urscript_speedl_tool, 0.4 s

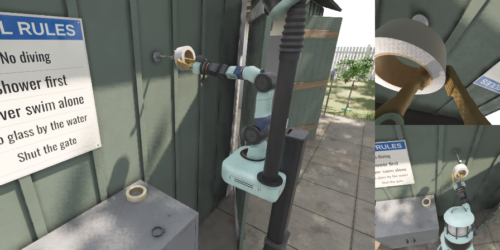R -28 88 1101, -84 -16 52, -54 24 -80, 17. Camera 1700, 0 36 93, 100 0 0

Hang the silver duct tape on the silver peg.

speedl(in_tool([-0.036, -0.049, 0.062, 0.15, 0.01, 0.15]), a=5)
rq_move(254)
